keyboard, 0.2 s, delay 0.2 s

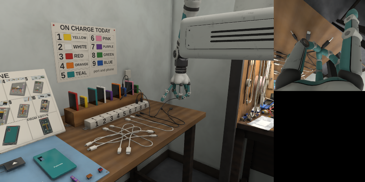R 238 284 998, 0 100 0, 48 0 -88, 0, tips 0 -7 133, 98 -32 141, 5 6 133, -6 7 134, -96 -31 142. Base. Camera 354, 0 23 97, 100 1 0

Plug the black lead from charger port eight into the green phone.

> index -2 1 0 ring -11 15 10 little 7 2 3
